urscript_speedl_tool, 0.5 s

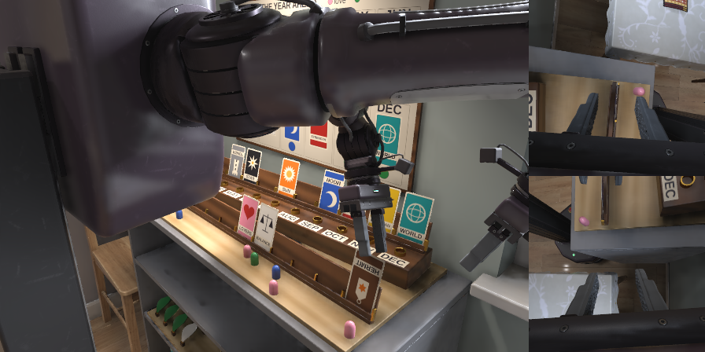R 332 354 536, -41 89 19, 70 17 70, 45. L 198 397 640, 9 88 -47, -74 -26 -62, 45. Base. Camera 1428, -1 36 93, 100 2 0

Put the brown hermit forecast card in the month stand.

speedl(in_tool([0.000, -0.001, 0.001, 0.01, 0.00, 0.01]), a=5) # right
rq_move(151) # right
speedl(in_tool([-0.021, 0.001, 0.045, -0.01, 0.01, -0.01]), a=5) # left
rq_move(151) # left
set_base([0.000, 0.000, 0.000])
